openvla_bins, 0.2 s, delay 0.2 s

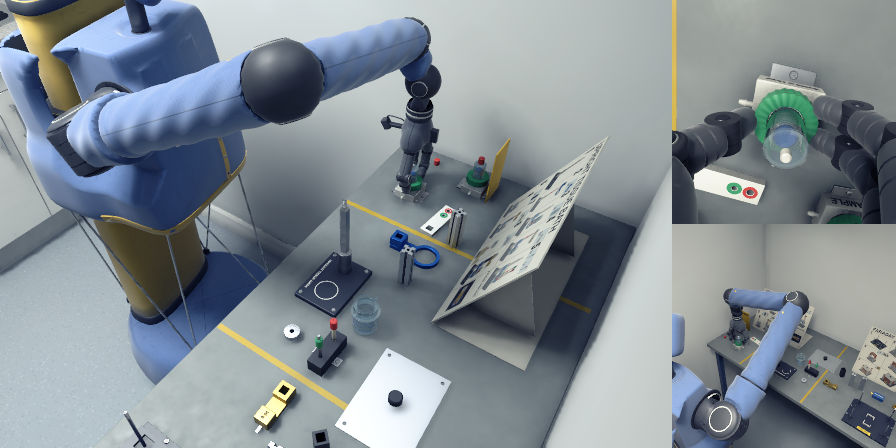R 185 -114 1336, 0 72 70, 44 -63 65, 44, tips 0 -34 176, 15 32 178, -15 33 178. Base. Camera 899, -1 -72 -70

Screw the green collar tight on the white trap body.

127 128 128 127 181 180 49 128 128 128 128 128 128 128 128 128 128 128 128
